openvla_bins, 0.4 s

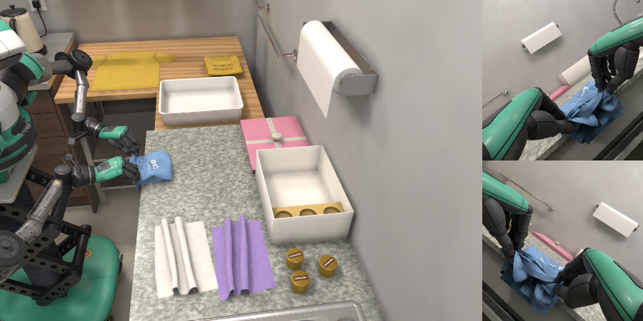R -359 48 1278, 55 39 74, 70 -69 -15, 0, tips 16 37 124, 22 52 126, 3 50 126, -12 47 122, -28 49 109. L -384 -24 1367, 59 71 37, -78 39 50, 0, tips 18 -40 126, 17 -55 127, 3 -48 126, -12 -47 122, -28 -49 109. Base. Camera 890, 0 -77 -64

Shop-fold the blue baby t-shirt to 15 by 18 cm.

125 128 129 137 133 123 234 124 65 142 130 182 135 127 170 132 127 160 128 129 160 125 128 128 128 128 128 128 0 128 128 128 128 128 128 128 128 128 128 128 128 128 128 128 128 128 128
